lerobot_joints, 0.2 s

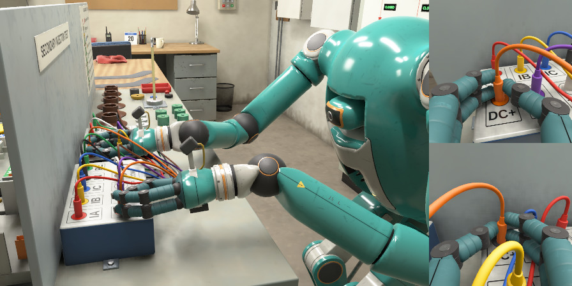R joints 70 18 -34 85 -36 -63 152, 744 -64 871, 99 -12 -10, -11 -99 8, 4, tips 0 -10 144, 12 11 146, -12 11 146. L joints 47 46 -15 113 -3 -45 132, 678 238 891, 99 -11 -13, -12 -98 -13, 3, tips 0 9 144, 12 -11 146, -12 -12 146. Torso joints 365. Base. Camera 667 805 1189, -22 -91 -34, -97 23 1
{"right_j1.pos": 70.2, "right_j2.pos": 18.3, "right_j3.pos": -34.3, "right_j4.pos": 84.7, "right_j5.pos": -35.9, "right_j6.pos": -62.7, "right_j7.pos": 152.1, "right_grip.pos": 3, "right_thumb_x.pos": 0.0, "right_thumb_y.pos": -9.9, "right_thumb_z.pos": 144.4, "right_index_x.pos": 11.5, "right_index_y.pos": 10.6, "right_index_z.pos": 146.2, "right_middle_x.pos": -11.5, "right_middle_y.pos": 11.5, "right_middle_z.pos": 146.5, "left_j1.pos": 46.8, "left_j2.pos": 46.2, "left_j3.pos": -15.4, "left_j4.pos": 113.3, "left_j5.pos": -3.5, "left_j6.pos": -45.2, "left_j7.pos": 132.3, "left_grip.pos": 2, "left_thumb_x.pos": 0.0, "left_thumb_y.pos": 9.1, "left_thumb_z.pos": 144.0, "left_index_x.pos": 11.5, "left_index_y.pos": -10.8, "left_index_z.pos": 145.7, "left_middle_x.pos": -11.5, "left_middle_y.pos": -11.5, "left_middle_z.pos": 146.5, "t1.pos": 364.8, "forward.pos": 0.0, "left.pos": 0.0, "turn_left.pos": 0.0}

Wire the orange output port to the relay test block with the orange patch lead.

{"right_j1.pos": 70.2, "right_j2.pos": 18.3, "right_j3.pos": -34.3, "right_j4.pos": 84.6, "right_j5.pos": -36.0, "right_j6.pos": -62.6, "right_j7.pos": 152.3, "right_grip.pos": 1, "right_thumb_x.pos": 0.0, "right_thumb_y.pos": -12.9, "right_thumb_z.pos": 143.9, "right_index_x.pos": 11.5, "right_index_y.pos": 12.6, "right_index_z.pos": 145.2, "right_middle_x.pos": -11.5, "right_middle_y.pos": 12.5, "right_middle_z.pos": 145.5, "left_j1.pos": 46.7, "left_j2.pos": 46.2, "left_j3.pos": -15.4, "left_j4.pos": 113.3, "left_j5.pos": -3.5, "left_j6.pos": -45.2, "left_j7.pos": 132.4, "left_grip.pos": 1, "left_thumb_x.pos": 0.0, "left_thumb_y.pos": 12.6, "left_thumb_z.pos": 144.0, "left_index_x.pos": 11.5, "left_index_y.pos": -12.8, "left_index_z.pos": 145.7, "left_middle_x.pos": -11.5, "left_middle_y.pos": -12.6, "left_middle_z.pos": 145.5, "t1.pos": 364.6, "forward.pos": 0.0, "left.pos": 0.1, "turn_left.pos": 0.0}
